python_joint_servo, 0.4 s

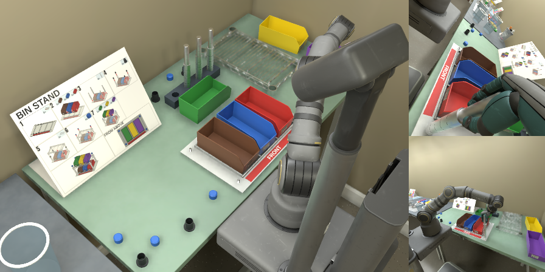R joints 56 46 -22 62 37 105 -145, 272 -377 171, 0 0 -100, 37 93 0, 12, tips 12 24 104, 18 50 105, 3 48 105. Torso joints 579. Base. Camera -201 671 1146, 44 -51 -74, -75 -66 1
arm.servo_j([0.985, 0.800, -0.387, 1.086, 0.650, 1.834, -2.525])
arm.gripper.move(0.012)
arm.move_thumb(0.012, 0.024, 0.104)
arm.move_index(0.018, 0.050, 0.105)
arm.move_middle(0.003, 0.048, 0.105)
torso.move(0.579)
base.move(0.000, 0.000, 0.000)

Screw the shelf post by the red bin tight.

arm.servo_j([0.891, 0.437, -0.510, 1.680, 0.929, 1.217, -1.913])
arm.gripper.move(0.000)
arm.move_thumb(0.014, 0.035, 0.101)
arm.move_index(0.018, 0.041, 0.103)
arm.move_middle(0.003, 0.045, 0.104)
